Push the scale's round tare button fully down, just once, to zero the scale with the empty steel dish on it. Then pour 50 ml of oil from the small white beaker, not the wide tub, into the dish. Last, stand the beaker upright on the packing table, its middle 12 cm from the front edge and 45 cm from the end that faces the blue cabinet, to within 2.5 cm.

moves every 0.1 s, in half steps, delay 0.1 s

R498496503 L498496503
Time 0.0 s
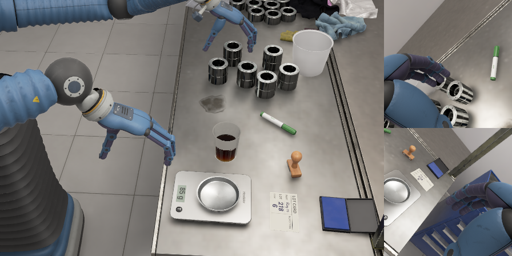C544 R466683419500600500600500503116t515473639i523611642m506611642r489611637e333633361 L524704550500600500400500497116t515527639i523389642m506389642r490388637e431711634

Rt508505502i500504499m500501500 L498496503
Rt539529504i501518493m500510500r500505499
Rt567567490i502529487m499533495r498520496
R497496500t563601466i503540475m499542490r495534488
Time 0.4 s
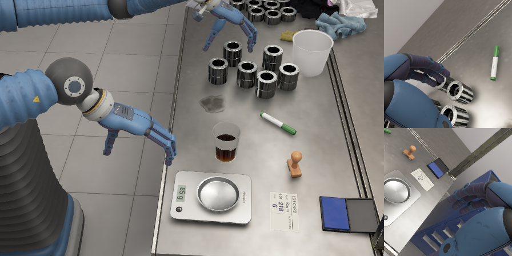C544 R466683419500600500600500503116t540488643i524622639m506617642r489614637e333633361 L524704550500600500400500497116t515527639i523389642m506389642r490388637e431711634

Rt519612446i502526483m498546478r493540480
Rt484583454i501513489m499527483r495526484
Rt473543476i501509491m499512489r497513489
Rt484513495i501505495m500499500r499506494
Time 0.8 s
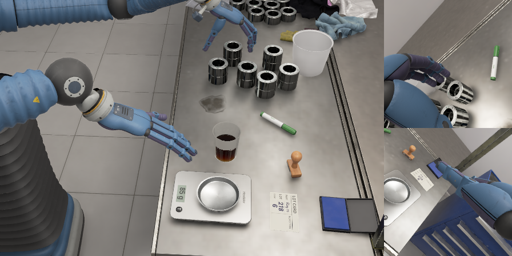C544 R466683419500600500600500503035t576611588i526654618m504668622r483657618e333633361 L524704550500600500400500497116t515527639i523389642m506389642r490388637e431711634

Rt490499506i502493507m500466520r500488509
Rt489488515i503480517m500396516r504432526
Rt480481518i503466525m501368464r508377495
Rt472481514i501472518m501403429r508388440
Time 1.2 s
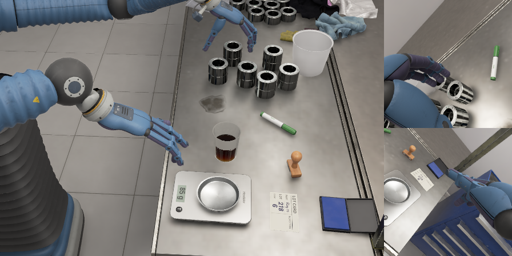C544 R466683419500600500600500503000t562608597i529645627m504596646r484617639e333633361 L524704550500600500400500497116t515527639i523389642m506389642r490388637e431711634

Rt479487507i500482510r505439422
Rt488487501i501491504
Rt496487499i502496502m500500491
Ri502497502m500501494r500501496
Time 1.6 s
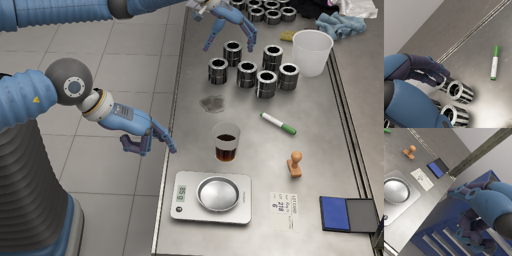C544 R466683419500600500600500503000t538604613i529622640m505529573r492528564e333633361 L524704550500600500400500497116t515527639i523389642m506389642r490388637e431711634

R498500503t498490497i500497501 L496498499498500499500
R498506506t499496499 L495502494494500498500
R500518510500498500500t499499499 L492510487487500498500
R500530514500496500500 L488516479480500498500
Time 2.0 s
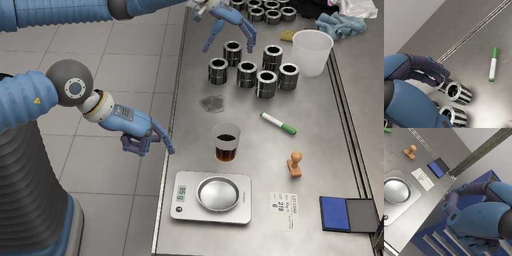C544 R466684420500600500600500503000t535590607i529619642m505530568r491528561e333633361 L523704549501600497400501497116t515527639i523389642m506389642r490388637e431712634

R502548518500496500500 L483526469472502495500
R503560524500496500500 L480534459464502492500
R504574525498494499500 L479542454459502493500
R503584527498494499500 L480544452459502493500
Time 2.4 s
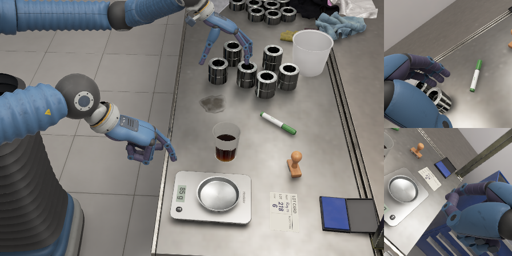C544 R468696424500600500600500506000t535590607i529618642m505530568r491528561e336635360 L520711540504597476400504498116t515527639i523389642m506389642r490388637e429724635

R503590524500494500500 L482548453457502492500
R502588521501494498500 L483550451456502494500e466600496
R502588518501492498500 L484552453456502494500
R502590518500492500500 L486554454457502492500
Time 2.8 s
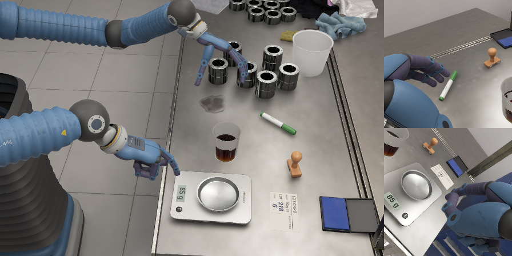C544 R469715428500600500599500511000t535590607i529619642m505530568r491528561e342638360 L517721528508584447400508497116t515527639i523389642m506389642r490388637e423744635

R501590516500494500500 L489558456457502492500
R501584513500494500500 L493560458456500494500
R499574509500494500500 L493556461456500494500
R498562506501494498500 L497552466457502492500
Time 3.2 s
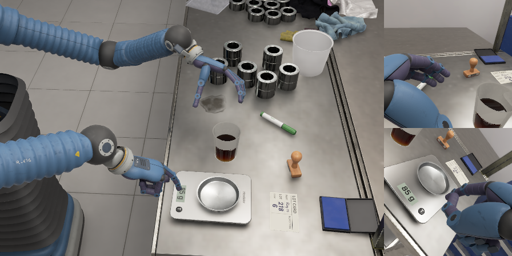C544 R469734431500600500599500516000t535590607i529619642m505530568r491528561e348642360 L515732517511563424401512495116t515527639i523389642m506389642r490388637e413766631

R498550506501494498500 L500544476461502493500
R498540503 L501536481467500494500
R498528503500498500500 L499524487476500496500
R499516502 L499514492485500497500
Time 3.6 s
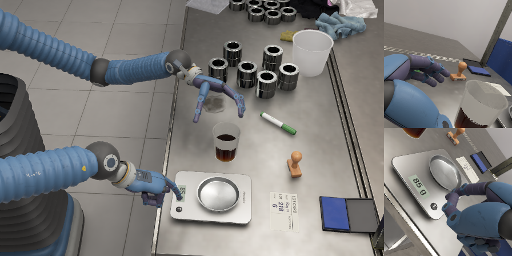C544 R470745431500600500598500519000t535590607i529619642m505530568r491528561e353646360 L516740511513541410401515492116t515527639i523389642m506389642r490388637e403783625

R497506500500498500500 L500506497
L498502499497500500500
L497498500
hold
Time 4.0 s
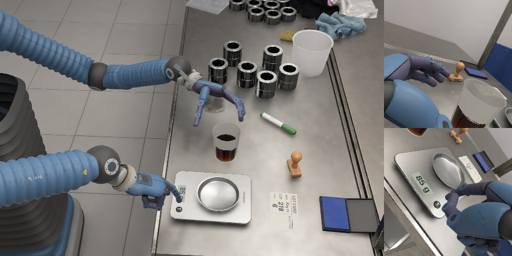C544 R469747431500600500598500520000t535590607i529619642m505530568r491528561e353647359 L516742510513537408401515492116t515527639i523389642m506389642r490388637e400786623

hold
hold
R498494503
R497492505 L498494503e504494505
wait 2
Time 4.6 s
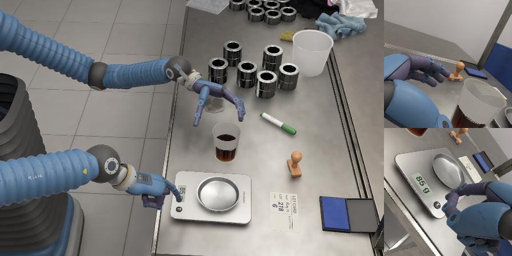C544 R469747432500600500598500520000t535590607i529619642m505530568r491528561e353647360 L516742510513537408401515492116t515527639i523389642m506389642r490388637e400786624

R497496500 L497494500
hold
hold
R497506500
R496520499 L498496503
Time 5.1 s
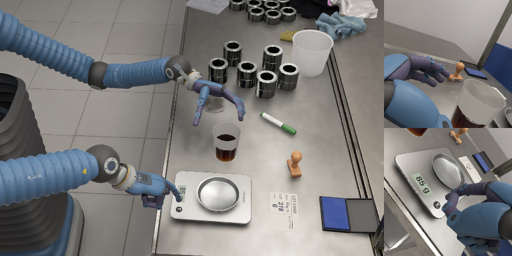C544 R469747431500600500598500520000t535590607i529619642m505530568r491528561e353647359 L516742510513537408401515492116t515527639i523389642m506389642r490388637e401786624

R496530499
R497530500
R497524500
R497518500
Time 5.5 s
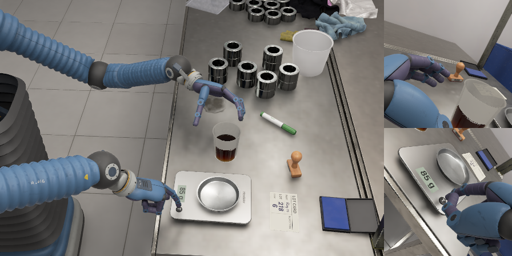C544 R469753431500600500598500520000t535590607i529619642m505530568r491528561e355649359 L516742510513537408401515492116t515527639i523389642m506389642r490388637e400786624

R497514500
R498510503
R499506502
Ri501499501
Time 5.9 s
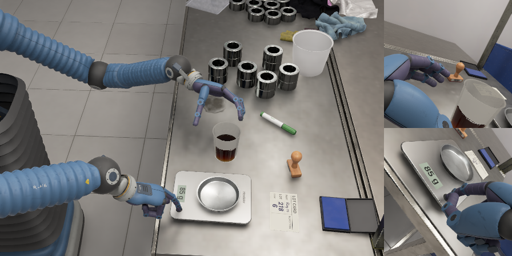C544 R469756431501600501598499520000t535590607i529619641m505530568r491528561e356651359 L515741510513537408401515492116t515527639i523389642m506389642r490388637e400785624

R499494502
R499482502i501498501
R499466502
R496456502
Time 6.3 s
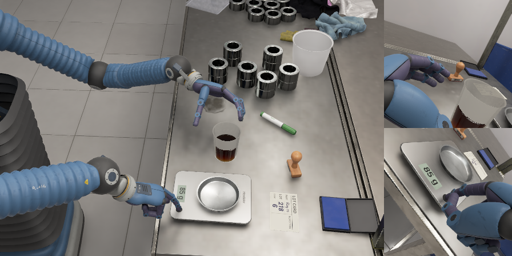C544 R469755431501600501598499520000t535590607i530618642m505530568r491528561e355651358 L516742510513537408401515492116t515527639i523389642m506389642r490388637e400786624

R496466502i500501500
hold
R499496502
R499496502
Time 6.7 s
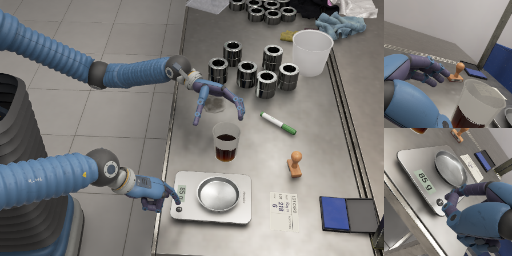C544 R469750431500600500598500520000t535590607i530618642m505530568r491528561e354648359 L515741510513537408401515492116t515527639i523389642m506389642r490388637e400786624

hold
R497486500 L499500494
R498472499500498500500 L500506483
R500452490500494500500 L502514465
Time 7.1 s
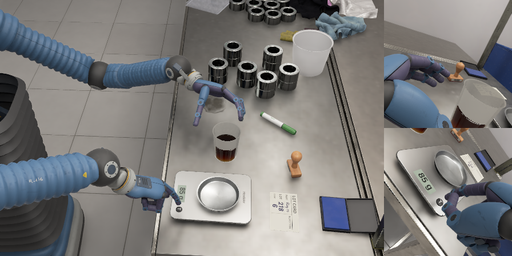C544 R469749431500600500598500520000t535590607i530618642m505530568r491528561e353647359 L516742510513537408401515492116t515527639i523389642m506389642r490388637e401786624

R503436478500490500500 L505520450e512496472
R507426461498490499500 L508524440e519484479
R513424446498490499500 L509522438t500499500i500501500m500501500r500501500e519486469
R516432435500488500500 L509516445t500496502i500505500m500505500r500505500
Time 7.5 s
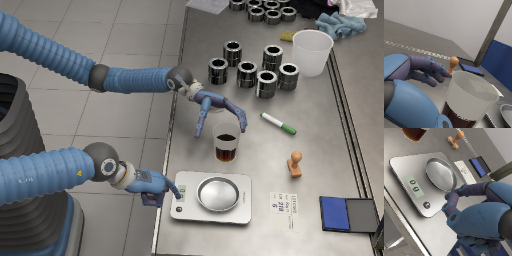C544 R470738426500600500597500526000t535590607i530618642m505530568r491528561e347647357 L517746500513537408401515492116t515527639i523389642m506389642r490388637e403785619

R516442431500488500500 L505512455t500493502i500508500m500508500r500508500
R515452437500490500500 L503504471t500491502i500510500m500510500r500510500
R511462449500490500500 L503500482t500493501i500511500m500511500r500511500
R506474463 L500498493t500494501i500505500m500505500r500505500
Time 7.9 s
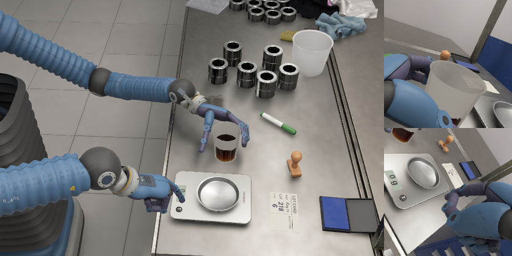C544 R474726412500600500594500534000t535590607i530618642m505530568r491528561e341653353 L519750490513537408401515492109t515521641i523397642m506397642r490396637e404784612

R503484478500496500500 Lt500494500i500501500m500500501r500504500
R501488491 L498496503t499497501i500501500m500502500
Lt500498499i500502500
hold
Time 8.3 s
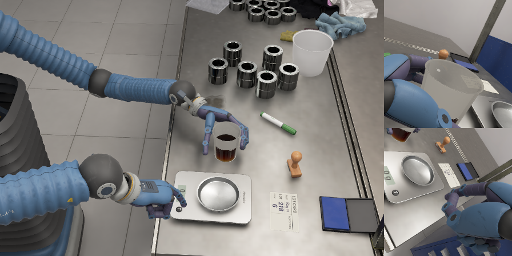C544 R475722406500600501593500537000t535590607i530618642m505530568r491528561e340656351 L519750488513537408401515492095t515512643i523402642m506402643r490403637e405785611

R496498502 Lt500500501r500501500
Lt500498501i500504500m500504500r500505500
Lt500498501i500505500m500505500
Lt500495498i500505500m500505500r500505500
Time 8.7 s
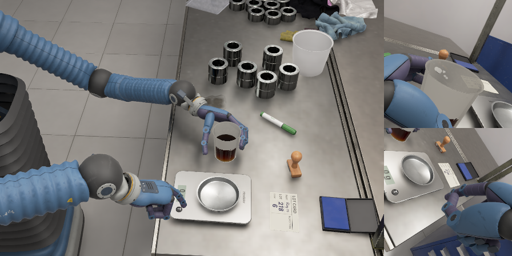C544 R475723406500600501593500537000t535590607i530618642m505530568r491528561e340656351 L519750489513537408401515492093t515513643i523405642m506405642r490405637e405785611

Lt500496498i500505500m500505500r500505500
Li500499500m500505500r500505500
Lm500505500r500505500
Lt500498499m500505500r500505500
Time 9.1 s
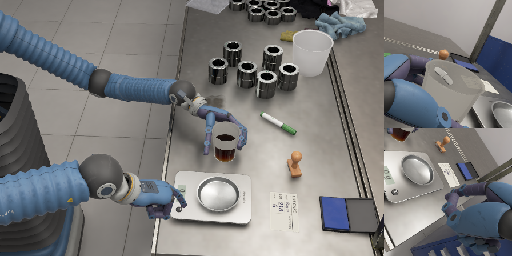C544 R475722406500600501593500537000t535590607i530618642m505530568r491528561e340656351 L519750489513537408401515492084t515511643i523411642m506412642r490412637e405785611

Lt500495504i500506500m500502500r500501500
Lt499490505i500510500m500503499
Lt499484505i500510500m500504499r500502500
Lt500488503
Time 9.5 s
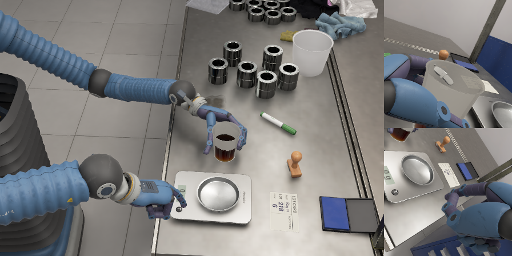C544 R475722406500600501593500537000t535590607i530618642m505530568r491528561e340656351 L519750489513537408401515492081t515508643i523412642m506413642r490412638e404785611

Lt501489501m500505499r500503500
Lt501491500i499508499r500504499
hold
Li499508499r500503499
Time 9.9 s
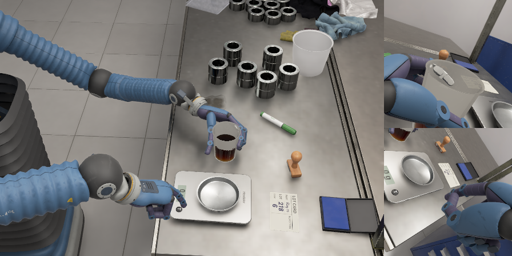C544 R475722406500600501593500537000t535590607i530618642m505530568r491528561e340656351 L519750489513537408401515492080t515507643i523412642m506413642r490412638e404785611

L497492500
L497484500
L498472499502502497500
L500460497507502497500
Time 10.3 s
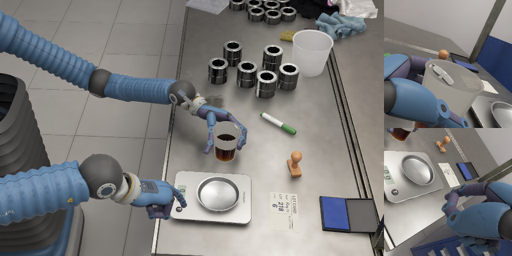C544 R475723406500600501593500537000t535590607i530618642m505530568r491528561e340656351 L519749488513537408401515492082t515509642i522411642m506413642r489412637e405784610

L496450488513502495500
L496446475520504492500
L495454455527506489500
L495468441534506490500e550436467
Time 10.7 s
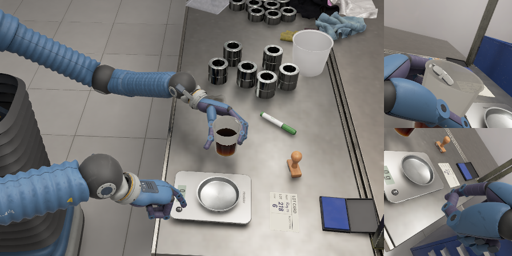C544 R475722406500600501593500537000t535590607i530618642m505530568r491528561e340656351 L519741486513545411402519495082t515509642i522411642m506413642r489412637e410778609

L494482432537504489500e547436460
L495490433538504487500e542438454
L494494439538504487500e536442452
L493498447538502487500e532444454
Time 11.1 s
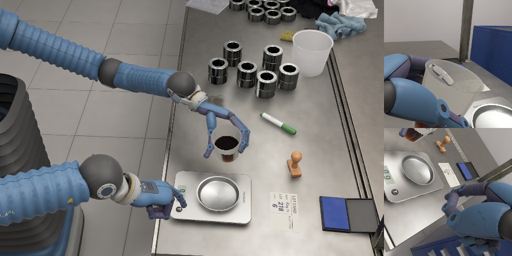C544 R475723406500600501593500537000t535590607i530618642m505530568r491528561e340656351 L518739473514565425404527505082t515509642i522411642m506413642r489412637e420765602

L495500458535500488500e527448461
L496500468531500490500
L495498479526500491500t500486503i500508500
L496500488523500492500
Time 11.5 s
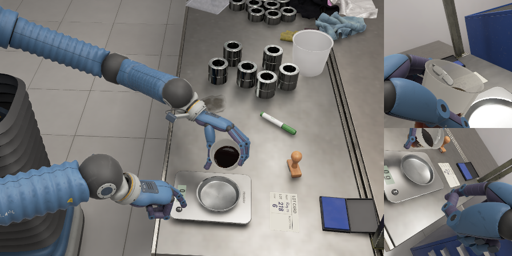C544 R475723406500600501593500537000t535590607i530618642m505530568r491528561e340656351 L518741464520580443406532513082t515509642i522411642m506413642r489412637e426754595

R498494503 L498498496513500495500
hold
hold
hold
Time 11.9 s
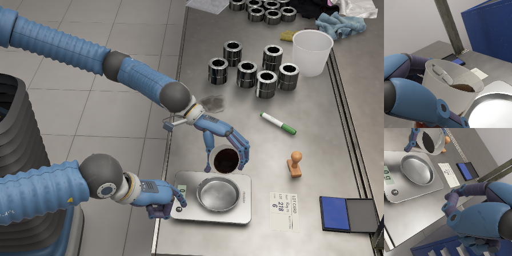C544 R475722406500600501593500537000t535590607i530618642m505530568r491528561e340656351 L518742462523585452408534517082t515508642i523411642m506413642r489412637e427751593

hold
hold
L496496502508502496500
L495496504517502493500
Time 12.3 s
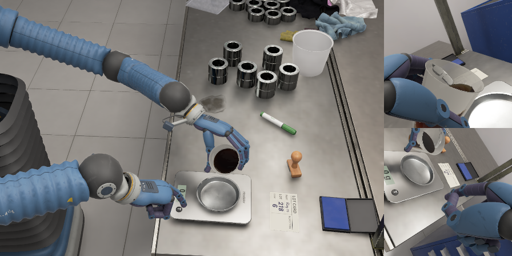C544 R475722406500600501593500537000t535590607i530618642m505530568r491528561e340656351 L518742462523585452408534517082t515508642i523411642m506413642r489412637e427751593

L496494502521502490500
R497496500 L496496502520500492500
L497496500517500493500
L497496500516500494500
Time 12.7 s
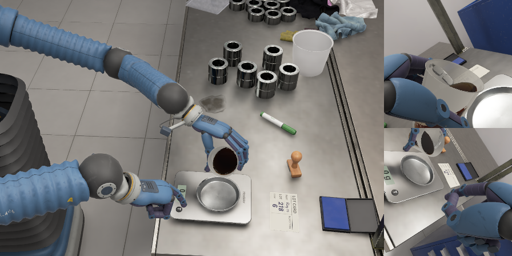C544 R475722406500600501593500537000t535590607i530618642m505530568r491528561e340656351 L518742463527589463410537523082t515508642i523411642m506412642r489412637e429746592

L497496500513500495500
L498494503512500496500
L496494502509500497500e506482492
L497494500507500497500
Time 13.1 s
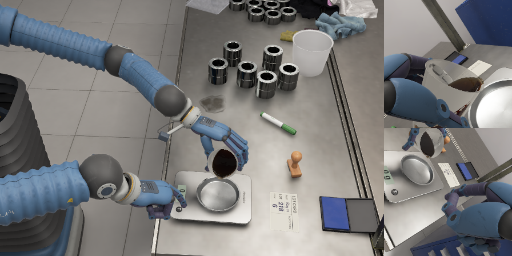C544 R475722406500600501593500537000t535590607i530618642m505530568r491528561e340656351 L518743463530591473411537527082t515508642i523411642m506413642r489412637e430743591

hold
hold
hold
hold
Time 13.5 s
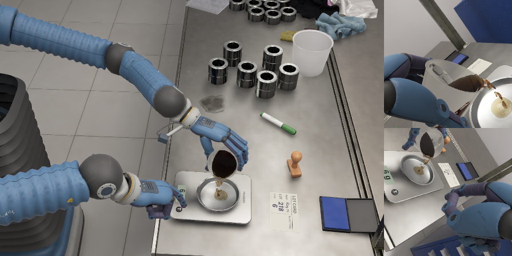C544 R475722406500600501593500537000t535590607i530618642m505530568r491528561e340656351 L518743463531592475412537528082t515508642i523411642m506412642r489412637e431741591

L498494503501500498500
L498494503504500498500
hold
L497496500504500498500
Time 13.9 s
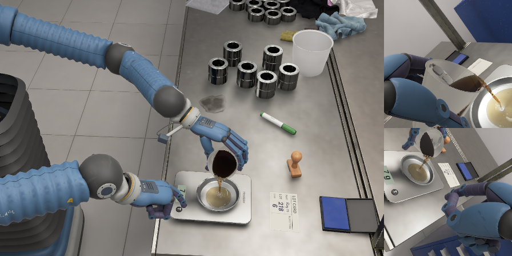C544 R475722406500600501593500537000t535590607i530618642m505530568r491528561e340656351 L518743464532592476412538528082t515508642i523411642m506412642r489412637e431741591

L497496500504500498500
L497494500504500498500
L499494502503500500500
L498494503
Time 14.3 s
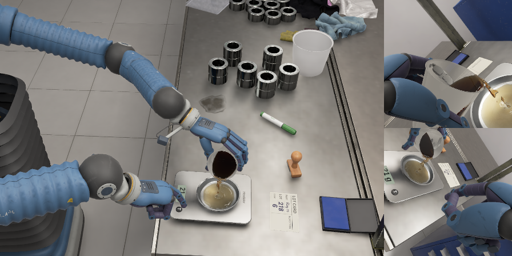C544 R475722406500600501593500537000t535590607i530618642m505530568r491528561e340656351 L518743463533592479412538529082t515508642i523411642m506412642r489412637e431740590

Lt499486504
hold
hold
hold
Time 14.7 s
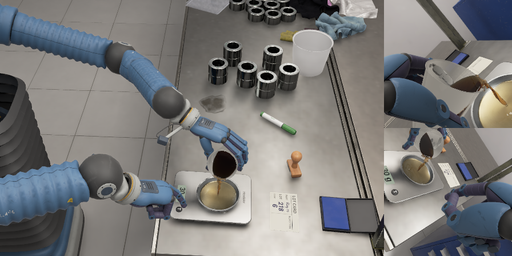C544 R475722406500600501593500537000t535590607i530618642m505530568r491528561e340656351 L518743464533592480412538529080t514507643i523411642m506413642r489412637e431740590

L497496500504500498500
hold
hold
hold
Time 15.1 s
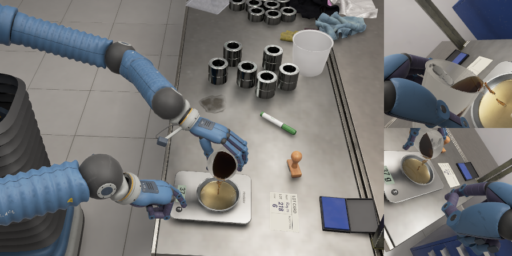C544 R475722406500600501593500537000t535590607i530618642m505530568r491528561e340656351 L518743464533592481412538530079t514506643i523411642m506413642r489411637e431739590

L498494503
Lt500490502i500509500m500506499
hold
hold
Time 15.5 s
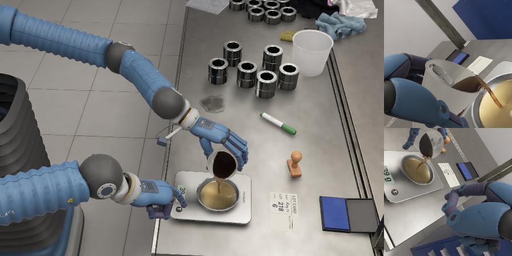C544 R475722406500600501593500537000t535590607i530618642m505530568r491528561e340656351 L518743464533592481412538530079t514506643i523411642m506413642r489412637e431739590

hold
hold
hold
L499494502493500503500
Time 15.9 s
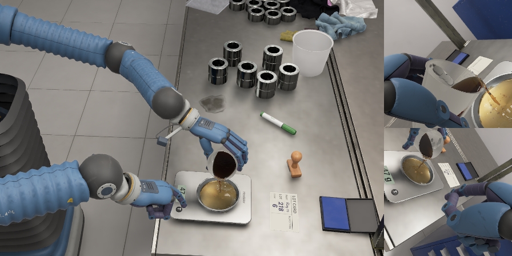C544 R475722406500600501593500537000t535590607i530618642m505530568r491528561e340656351 L518743464533592481412538530080t514506643i523411642m506413642r489412637e431739590

L498494503485500504500
L498494503477500508500
L498492503470500511500
L497492508465500512500
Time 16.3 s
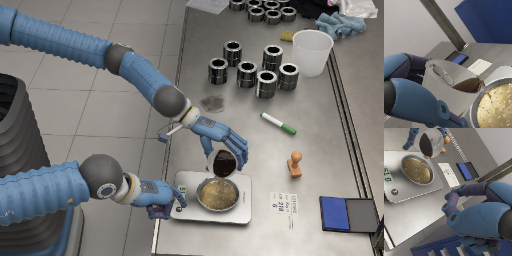C544 R475722406500600501593500537000t535590607i530618642m505530568r491528561e340656351 L518742463530591472411537527080t514506643i523411642m506413642r489412637e430743591

L494492515463500511500e483544517
L493492527463500511500
L491488540462500513500
L488490552462500513500
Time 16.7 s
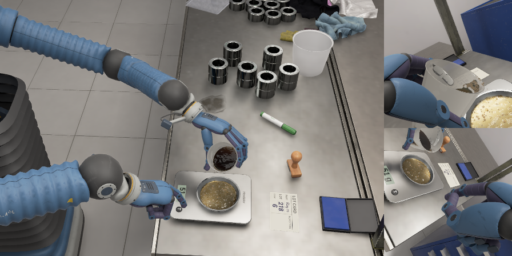C544 R475722406500600501593500537000t535590607i530618642m505530568r491528561e340656351 L517741465522584450408535517080t514507643i523411642m506413642r489412637e427752596

L484490565464500514500
L481490577464500514500e464558558
L479490586462500513500e459558566
L478496592463500511500e451558566
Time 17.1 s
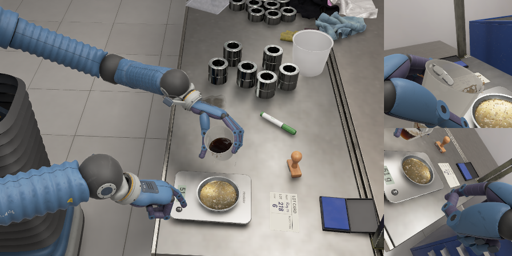C544 R475722406500600501593500537000t535590607i530618642m505530568r491528561e340656351 L514739476515569429405529508080t514507643i523411642m506413642r489412637e419765607

L478496592465500512500e449556562
L478500592468500512500e449548562
L476506590473502511500e451544563
L477508586478502507500e453534560
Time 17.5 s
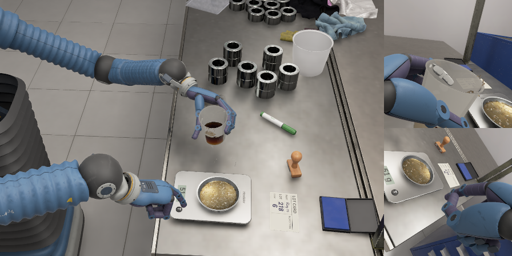C544 R475722406500600501593500537000t535590607i530618642m505530568r491528561e340656351 L509738495510549414402522501080t514507643i523411642m506413642r489412637e409777622

L479516578484500506500e455530554
L484524562488500504500t501490502e462524544
L488532545
L493534527497500500500
